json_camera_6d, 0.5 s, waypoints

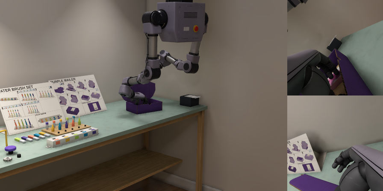R 7 -156 3031, -48 64 -60, -70 13 70, 62, tips 16 7 124, 24 84 125, 5 84 125, -14 84 122, -36 84 109. L -11 80 2916, 17 79 59, -82 44 -35, 43, tips 14 -20 124, 23 -78 125, 5 -78 125, -14 -78 122, -35 -79 110. Base. Camera 693, 0 -98 -19
{"right": {"position": [0.007, -0.156, 3.031], "rotation": [-0.527, -0.759, -0.382, -0.698, 0.130, 0.704], "gripper": 0.062, "thumb": [0.016, 0.007, 0.124], "index": [0.024, 0.084, 0.125], "middle": [0.005, 0.084, 0.125], "ring": [-0.014, 0.084, 0.122], "little": [-0.036, 0.084, 0.109]}, "left": {"position": [-0.011, 0.080, 2.916], "rotation": [0.541, 0.428, -0.724, -0.824, 0.444, -0.352], "gripper": 0.043, "thumb": [0.014, -0.020, 0.124], "index": [0.023, -0.078, 0.125], "middle": [0.005, -0.078, 0.125], "ring": [-0.014, -0.078, 0.122], "little": [-0.035, -0.079, 0.110]}, "base": [0.000, 0.000, 0.000]}

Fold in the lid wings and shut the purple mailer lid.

{"right": {"position": [0.003, -0.135, 3.043], "rotation": [-0.546, -0.726, -0.418, -0.698, 0.119, 0.706], "gripper": 0.043, "thumb": [0.010, 0.015, 0.124], "index": [0.024, 0.084, 0.125], "middle": [0.005, 0.084, 0.125], "ring": [-0.014, 0.084, 0.122], "little": [-0.036, 0.084, 0.109]}, "left": {"position": [-0.011, 0.085, 2.916], "rotation": [0.541, 0.425, -0.726, -0.819, 0.462, -0.341], "gripper": 0.053, "thumb": [0.017, -0.009, 0.125], "index": [0.023, -0.077, 0.125], "middle": [0.005, -0.077, 0.125], "ring": [-0.013, -0.078, 0.122], "little": [-0.035, -0.079, 0.110]}, "base": [0.000, 0.000, 0.000]}
